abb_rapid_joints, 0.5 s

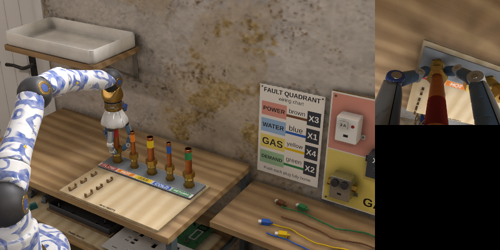R joints -33 55 -39 63 33 72 98, 635 150 70, 0 1 -100, -19 -98 -1, 28, tips 0 -23 145, 19 10 145, -19 11 145. Torso joints 523. Base. Camera -629 -1033 994, 74 51 -44, 56 -83 -2
MoveAbsJ [-33.4,55.4,-39.0,62.6,33.5,72.4,98.3], vmax, fine, tool0;
g_MoveTo 28.3;
Set_thumb [0.0,-23.2,144.8];
Set_index [19.0,10.5,145.3];
Set_middle [-18.7,10.8,145.5];
Set_torso [523.0];
Set_base [0.0,0.0,0.0];

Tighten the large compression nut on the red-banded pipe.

MoveAbsJ [-36.6,57.2,-45.9,63.2,39.3,73.5,126.0], vmax, fine, tool0;
g_MoveTo 31.8;
Set_thumb [0.0,-25.4,144.8];
Set_index [20.8,11.6,145.0];
Set_middle [-20.7,12.0,145.2];
Set_torso [524.2];
